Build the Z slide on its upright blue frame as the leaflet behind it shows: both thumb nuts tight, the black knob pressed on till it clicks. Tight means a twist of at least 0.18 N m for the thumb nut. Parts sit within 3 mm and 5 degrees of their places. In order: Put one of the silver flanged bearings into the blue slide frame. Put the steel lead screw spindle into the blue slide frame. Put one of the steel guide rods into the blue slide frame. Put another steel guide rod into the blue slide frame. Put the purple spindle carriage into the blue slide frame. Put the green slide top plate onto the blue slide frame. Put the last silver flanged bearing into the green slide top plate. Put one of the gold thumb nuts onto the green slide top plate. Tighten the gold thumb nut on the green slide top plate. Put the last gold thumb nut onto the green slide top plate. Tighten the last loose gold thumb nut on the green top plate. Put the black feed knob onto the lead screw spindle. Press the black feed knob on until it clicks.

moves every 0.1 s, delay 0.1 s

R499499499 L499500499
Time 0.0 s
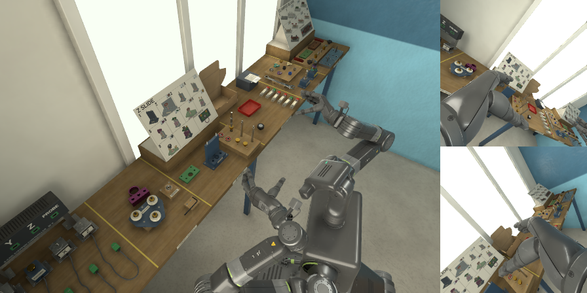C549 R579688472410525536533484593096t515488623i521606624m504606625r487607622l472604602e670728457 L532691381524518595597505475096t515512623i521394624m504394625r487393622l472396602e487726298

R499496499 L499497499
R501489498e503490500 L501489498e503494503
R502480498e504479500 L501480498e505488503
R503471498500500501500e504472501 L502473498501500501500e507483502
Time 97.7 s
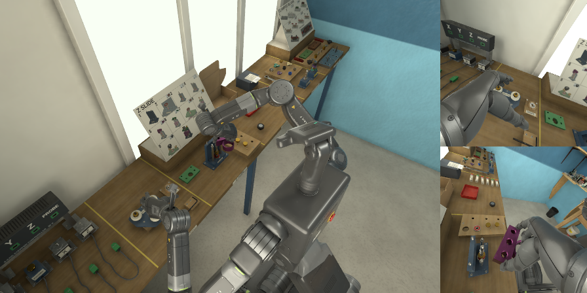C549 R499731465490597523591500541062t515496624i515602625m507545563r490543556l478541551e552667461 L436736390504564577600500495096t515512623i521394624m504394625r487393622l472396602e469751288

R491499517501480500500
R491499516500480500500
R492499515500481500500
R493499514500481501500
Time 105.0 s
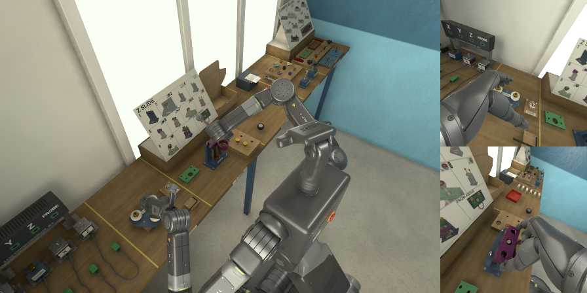C549 R490747476473595519559501581062t516496624i515602625m507545563r490543556l478541551e556674470 L436736390504564577600500495096t515512623i521394624m504394625r487393622l472396602e469751288

R502504500
R502504500
R501504500
R501504500
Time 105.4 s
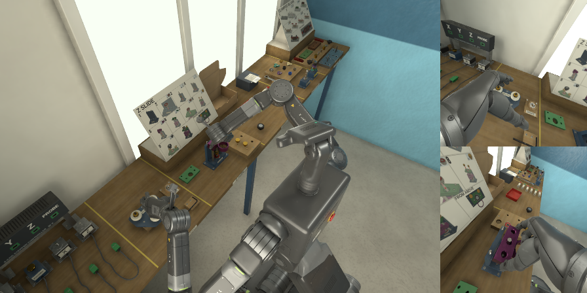C549 R491749476474595519559501581062t516496624i515602625m507545563r490543556l478541551e556674471 L436736390504564576600500495096t515512623i521394624m504394625r487393622l472396602e469751288

R501504500
R502504500
R502505500
R502505500
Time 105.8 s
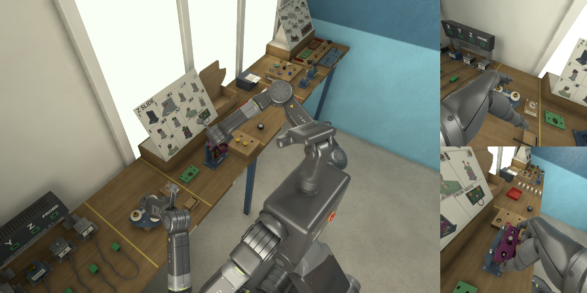C549 R491752476473595519559501581062t516496624i515602625m507545563r490543556l478541551e555676471 L436736390504564577600500495096t515512623i521394624m504394625r487393622l472396602e469751288

R501505500
R501504500e497510504
R501504500e498512506
R502505500500501500500e498511505
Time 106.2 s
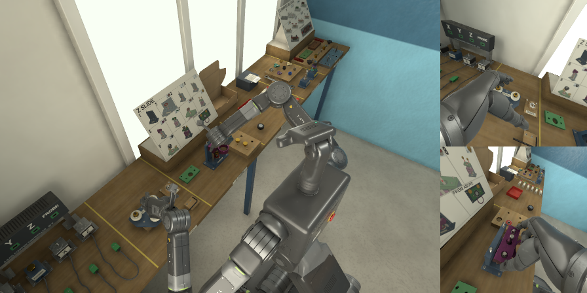C549 R490754476474595519559500581062t516496624i515602625m507545563r490543556l478541551e554679473 L436736390504564577600500495096t515512623i521394624m504394625r487393622l472396602e469751288

R502504500
R501504500
R501504500
R502505500
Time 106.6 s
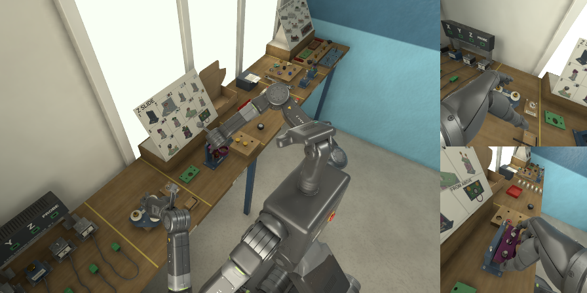C549 R490756476474595519560500580062t516496624i515602625m507545563r490543556l478541551e554681473 L436736390504564576600500495096t515512623i521394624m504394625r487393622l472396602e469751288

R502505500
R502504500
R501504500
R501504500
